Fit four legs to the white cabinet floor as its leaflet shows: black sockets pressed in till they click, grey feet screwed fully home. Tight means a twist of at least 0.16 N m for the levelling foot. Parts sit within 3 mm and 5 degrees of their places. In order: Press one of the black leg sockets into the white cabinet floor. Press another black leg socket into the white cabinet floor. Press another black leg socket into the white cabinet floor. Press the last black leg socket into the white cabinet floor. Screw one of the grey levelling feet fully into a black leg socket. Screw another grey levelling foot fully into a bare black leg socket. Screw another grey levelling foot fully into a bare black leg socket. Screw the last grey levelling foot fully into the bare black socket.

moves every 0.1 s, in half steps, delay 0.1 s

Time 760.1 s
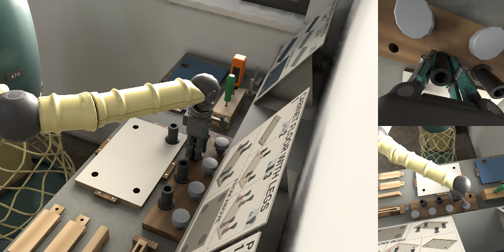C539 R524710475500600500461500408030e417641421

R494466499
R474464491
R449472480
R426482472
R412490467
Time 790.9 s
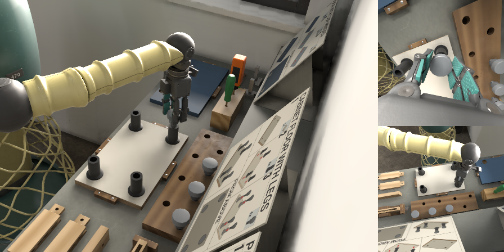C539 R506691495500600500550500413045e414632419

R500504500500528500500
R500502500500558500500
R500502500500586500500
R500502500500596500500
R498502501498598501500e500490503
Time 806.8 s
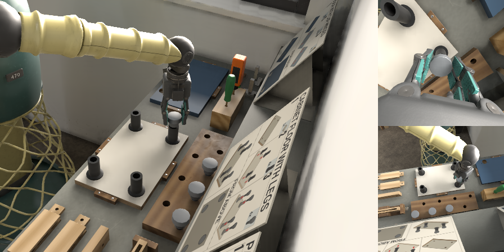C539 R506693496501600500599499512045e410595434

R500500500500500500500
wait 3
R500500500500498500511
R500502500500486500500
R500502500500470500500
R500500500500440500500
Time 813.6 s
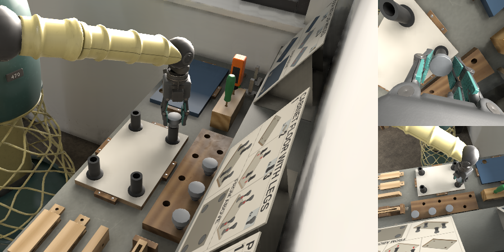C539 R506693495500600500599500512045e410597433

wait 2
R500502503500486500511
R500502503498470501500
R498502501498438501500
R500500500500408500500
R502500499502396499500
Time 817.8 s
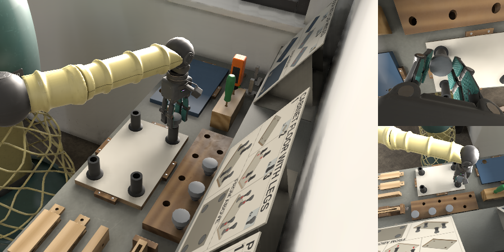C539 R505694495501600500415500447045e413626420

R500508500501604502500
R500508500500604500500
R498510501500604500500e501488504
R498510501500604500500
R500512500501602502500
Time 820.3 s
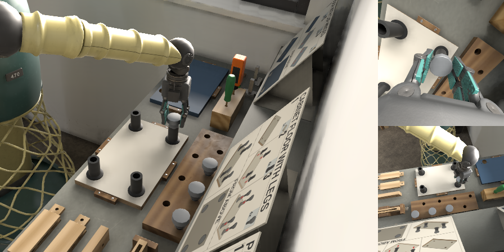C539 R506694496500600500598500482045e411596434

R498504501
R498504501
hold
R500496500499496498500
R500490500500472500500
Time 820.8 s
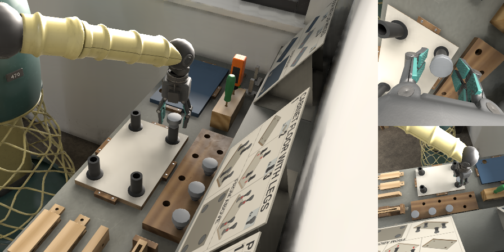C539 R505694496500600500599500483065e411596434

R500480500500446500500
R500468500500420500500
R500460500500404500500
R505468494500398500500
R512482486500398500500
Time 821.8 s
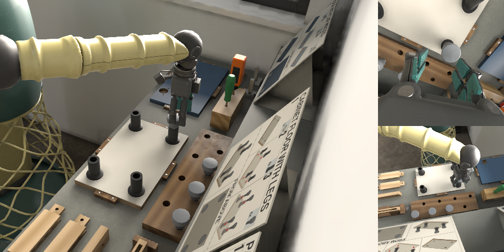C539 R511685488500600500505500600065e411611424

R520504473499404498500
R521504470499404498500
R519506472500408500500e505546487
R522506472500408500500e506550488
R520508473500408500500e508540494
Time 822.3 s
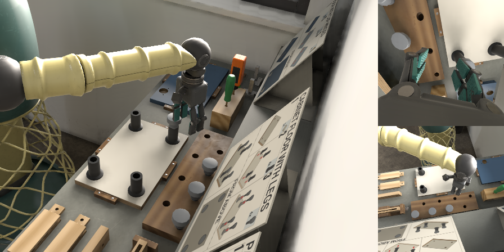C539 R517687480500600501425500566065e413622421

R520506473499408498500e508528497
R520506473497408500500e507526500
R520508473499408498500e507524500
R520508473500408500500
R520508473500408500500
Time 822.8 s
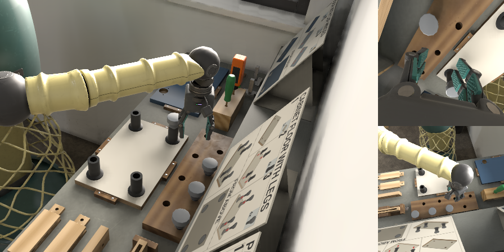C539 R522688472500600500401500484065e414629420

R520510476499410498500
R519510474499410498500
R520508473499408498500
R520512473499418498500
R522514472497432500500
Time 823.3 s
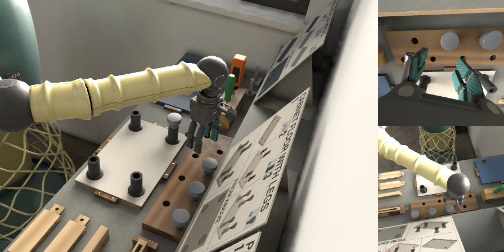C539 R528691465500600500446500416065e416634421

R522516472498458501500
R520518473500484500500
R517518476
R513518481
R509514489
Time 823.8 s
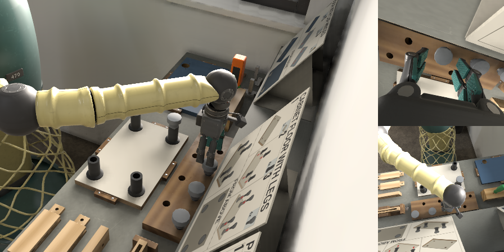C539 R533696458500600500463500407065e418638423

R505508494
R503504498
hold
hold
hold
R500508500
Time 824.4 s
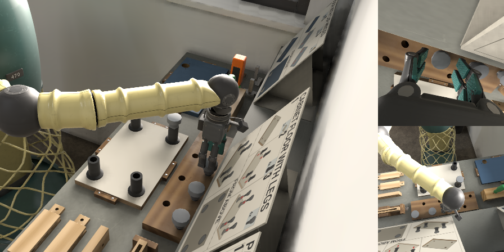C539 R534698457500600500462500407065e418639423

R500520500500502500500
R500530500
R500530500
R498524501
R498514501500500500460
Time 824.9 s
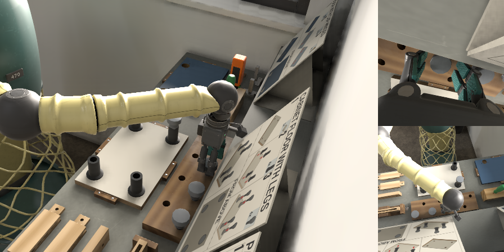C539 R534704457500600500462500408065e419642423

R498506501500500500460
R500502500500500500460
R500502500500500500460
R500502500500500500490
R500502500500500500490
R500502500500500500490
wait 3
R500492500
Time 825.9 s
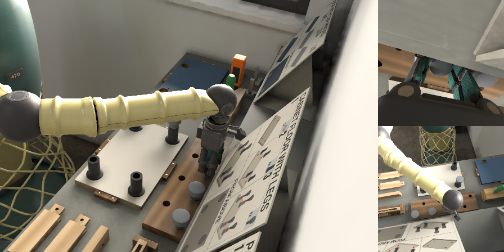C539 R534705457500600500462500408045e419642423

R500482500
R498466501
R494458502
R474458499
R450462499
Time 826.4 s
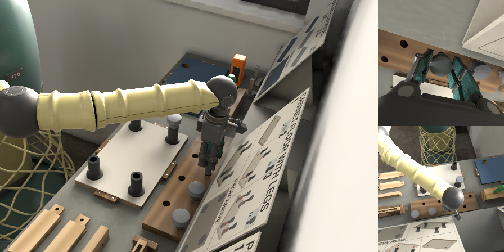C539 R531697457500600500462500408045e417638421

R424464498500492500500
R410470498501484502500
R404472497501476502500e435490433
R403474498501470502500
R403478498501468502500
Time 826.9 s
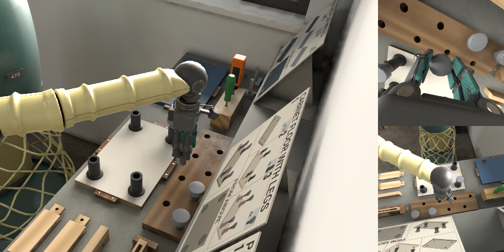C539 R508689456501600500478500402045e400633404

R401478499500468503500
R401480499501468504500
R403482498501468504500
R401484499501468502500
R401484499501468502500e434502459
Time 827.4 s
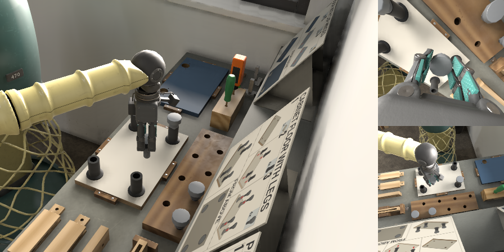C539 R481683456501600500508500400045e381630390

R400486498500468503500
R403492498500468503500
R416496499500468503500
R430498498501468502500
R451502501501474502500
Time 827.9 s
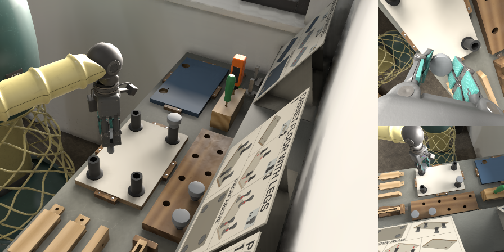C539 R457681456501600500537499407045e363630381

R471506501500480503500
R487504499500488503500
hold
hold
hold
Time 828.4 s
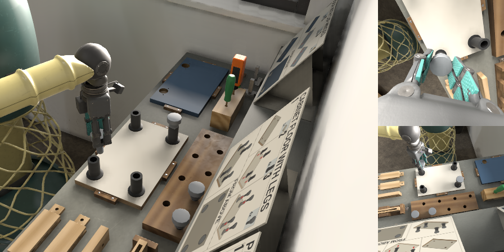C539 R453682456500600500546500411045e361631380

R490504493
R480508482
R478508479e470516485
R484508484
R493510493
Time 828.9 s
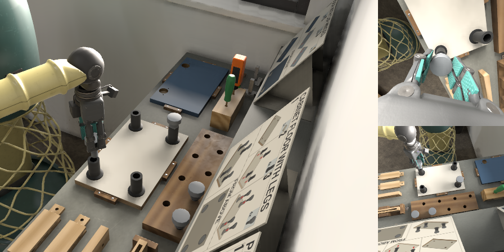C539 R449684452500600500546500411045e355633378

R497512500
R500512500
R500514500
R501508502
R501502502
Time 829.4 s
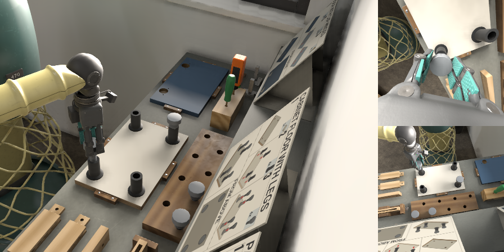C539 R449687452500600500546500411045e355635377

hold
hold
R500510500
R500520500
R500520500
R500514500500502500500
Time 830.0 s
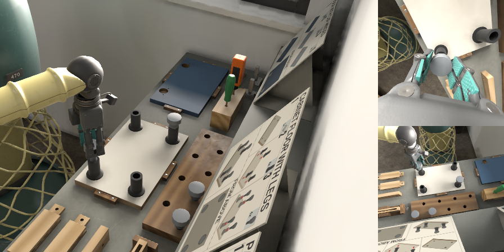C539 R449690452500600500546500411045e355636377

R498508501500512500500
R500504500500526500500
R501504502500556500500e500498500
R501504502500586500500
R501504502500598500500
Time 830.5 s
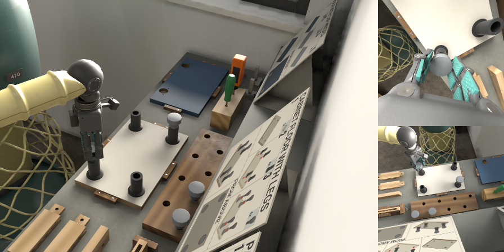C539 R449691452500600500515500401045e355635377

R498504501502600499500e496490501
R498504501502600499500
R500504500500602500500e501494502
R501504502500600500500
R501504502500600500500
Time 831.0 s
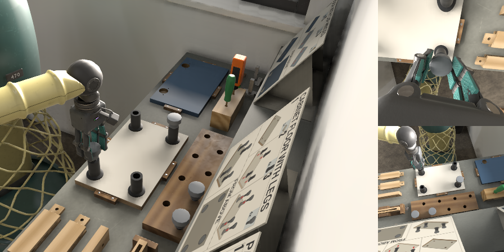C539 R449691452500600500429500430045e354631378

R500504503500600500500
R498504501502602499500e500492503
R500504500502602499500
R500504500503600500500
R501504502501600502500e498486501
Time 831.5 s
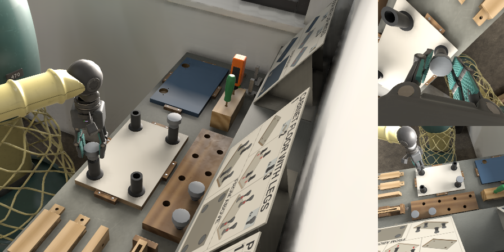C539 R449691451501600500401501517045e354627378

R500504503500600500500
R500504503500600500500
R498504501502600499500e497488502
R498504501502600499500
R498504501503602500500e501488504
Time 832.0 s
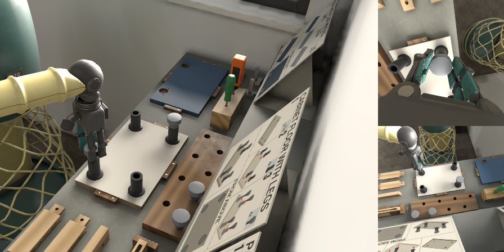C539 R449691452501600500456501590045e354622379

R501504502501602502500
R500504503501604502500e501484504
R500504503502606499500
R500504503502606499500
R500504503502604499500e502486506
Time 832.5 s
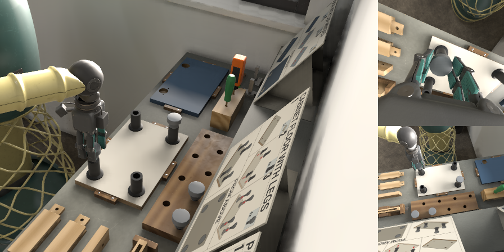C539 R449691451500600500550500587045e353616381

R500504503500606500500
R501504502502606499500
R501504502502598499500e499482506
R500504503500560500500
R500504500502522499500
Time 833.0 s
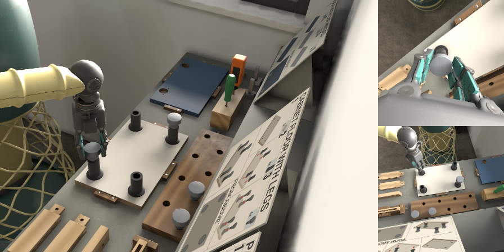C539 R449691452500600499599500513045e354612382

hold
hold
R500500500500500500500
hold
hold
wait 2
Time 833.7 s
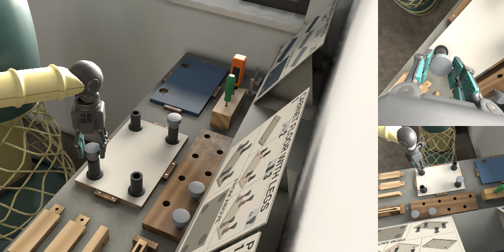C539 R449691451500600500600500509045e353612382

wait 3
R500500500500498500512
R501502502500488500500
R500502503500474500500
R500500503500442500500
R500500500500414500500e501520494
R500500500498402501500
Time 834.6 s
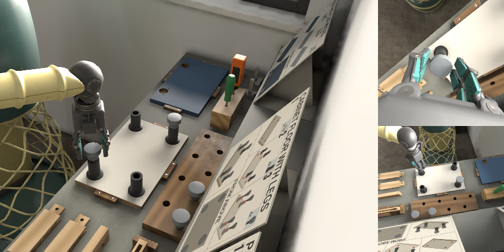C539 R449692452500600500591500540057e353614381

R501500502500400500500e503524493
R501500502500398500500
R500500500499398498500
R500500500499400498500e501522494
R498500501500400500500
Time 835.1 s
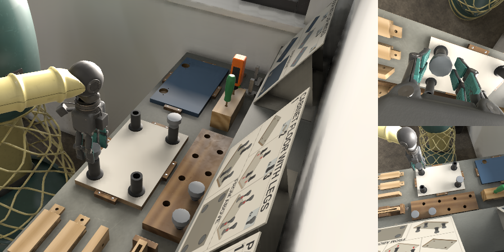C539 R449692452501600500519500598057e354620380

R500500500498400501500
R500500500498400501500e501520494
R501500502500398500500
R501500502500398500500
R500500500500400500500e502522496
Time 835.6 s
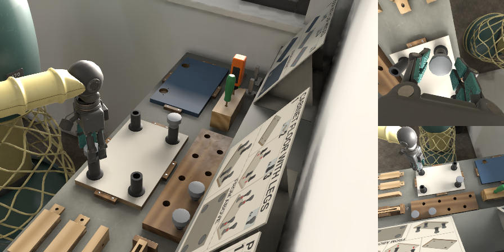C539 R449692452500600500431500572057e354625379

R501498502500398500500
R500500500500398500500
R500500500498400501500e503516498
R498500501498400501500
R501500502500400500500
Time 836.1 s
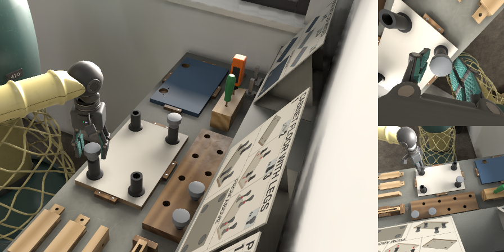C539 R449692452500600500401500484057e354630378

R501500502500398500500e499516496
R500500500499398498500
R500500500499398498500
R500500500498400501500e503518498
R500500503498400501500
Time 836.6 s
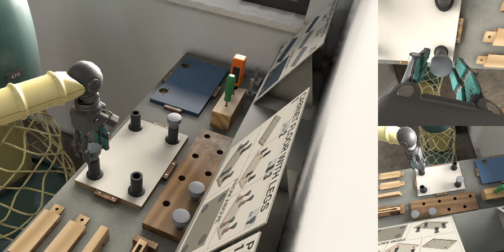C539 R449692451501600500457500410057e355634377

R501500502500400500500
R500500500500400500500e503510500
R500500500498420501500
R501500502500448500460
R501500502500484500460
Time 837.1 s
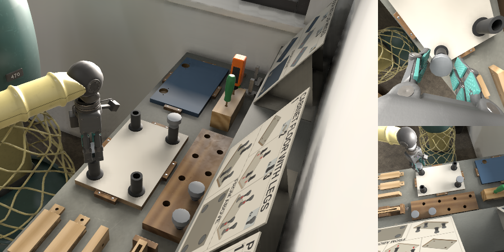C539 R449692452500600500539500408057e355636377

R498502501500514500460e500502500
R500502500500550500500
R500500500500580500500e497494500
R501498502500596500460
R501498502500600500490e497488500
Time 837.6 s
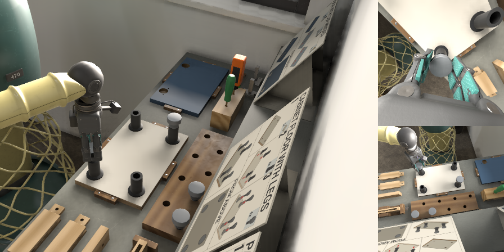C539 R449692452500600500500500400045e355635377

R500498500500598500490
R498498501500598500490e498488501
R498498501500600500500
R500498500500600500500
R500498500500600500500e500488503
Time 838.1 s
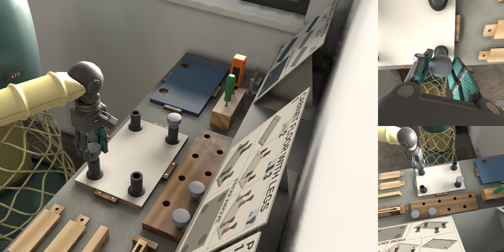C539 R449692452500600500419500441045e354631378

R500498500500600500500
R500498500501598502500
R500500503501598502500e498484501
R500500503500600500500
R498500501500600500500e500488503
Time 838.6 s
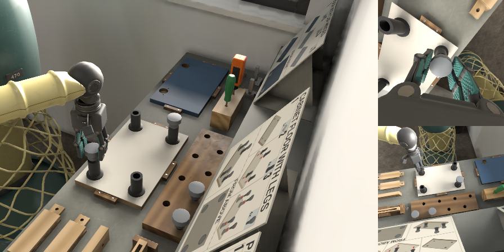C539 R449693452500600500405501531045e354627378

R498500501503600500500
R498500501503600500500
R498500501501600502500e500486503
R500500503501598502500
R500500503501600502500
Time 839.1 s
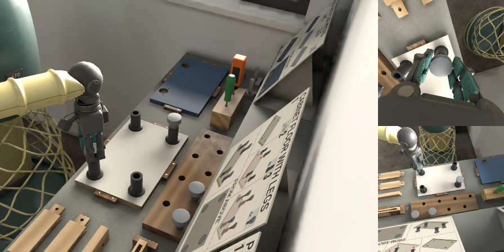C539 R449693451501600499470501595045e354623379

R500500503503600500500e501486504
R500500503503602500500
R500500503502604499500e498484504
R500500503502604499500
R501500502503604500500
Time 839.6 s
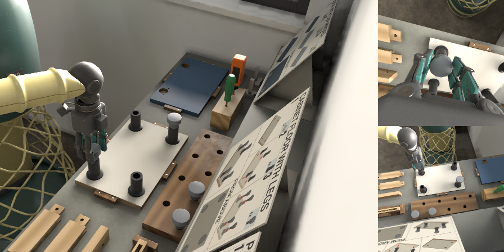C539 R449693452500600499562500579045e354617381

R501500502503604500500e499482506
R501500502502602499500
R500500503500574500500
R500500503500530500500
hold
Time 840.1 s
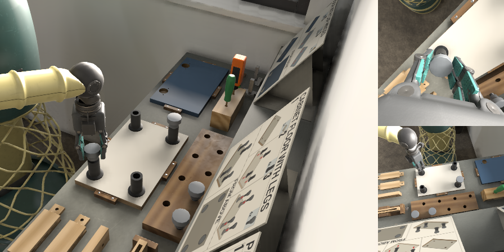C539 R449693452500600500600500509045e354612383

R500500500502500499500
R500500500502500499512
R500498500500492500500e499510496
R500498500500480500500
R500498500500452500500
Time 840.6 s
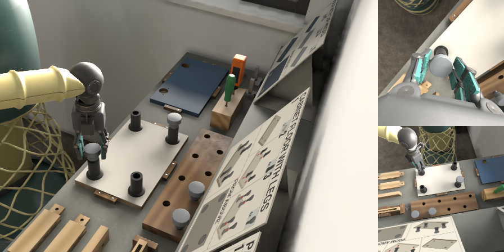C539 R449693452500600500599500513057e354613382

R500500500500420500500
R501500502500402500500e499524491
R501500502500400500500
R500500500500398500500
R500498500500398500500e501522494
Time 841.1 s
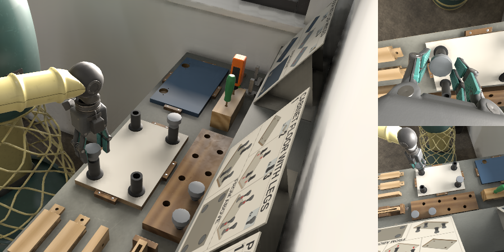C539 R449693451500600500560500580057e354618380

R501500502499400498500
R500500500499398498500
R498500501498398501500e504524495
R500500500498398501500
R503500500500400500500
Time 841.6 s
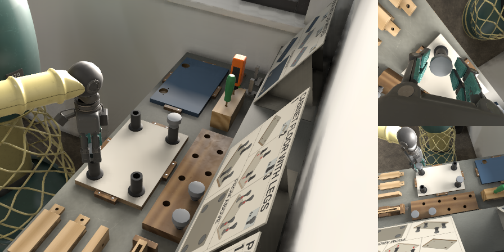C539 R449692452500600500468500595057e354624379

R500500500500400500500
R498500501500400500500e500516497
R501500502500398500500
R501500502500400500500e503518498
R500500500498400501500
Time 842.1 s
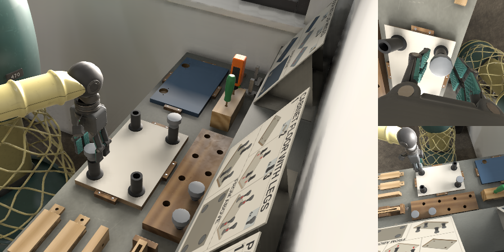C539 R449692452500600500404500528057e354628378

R500500500498398501500e502518496
R501500502500398500500
R500500500500400500500
R500498500499400498500e502516499
R500498503499398498500
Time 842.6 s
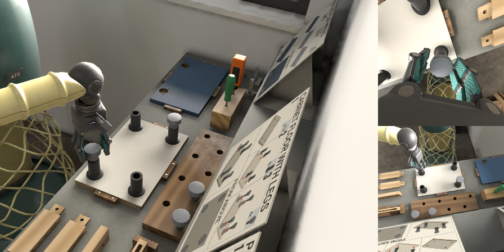C539 R449692451500600500422500437057e354632377

R498502501498398501500
R500500500498400501500e504516499
R501500502500398500500
R500500500500398500500
R500500500500414500500
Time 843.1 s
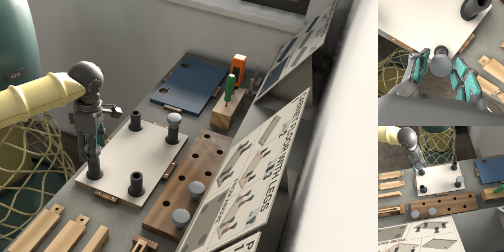C539 R449693452500600500508500400057e355636377

R501500502500440500500e502512499
R501500502500472500460
R500502500500504500460
R500500500499538498460
R498500501500574500490
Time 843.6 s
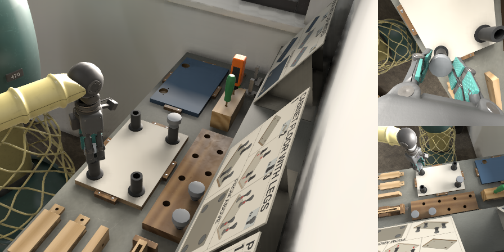C539 R449693452500600501537500407045e355637377

R500500500500594500490e502490503
R500500500500600500490
R500500500500600500500e502490503
R498500501500600500500
R500500503501598502500
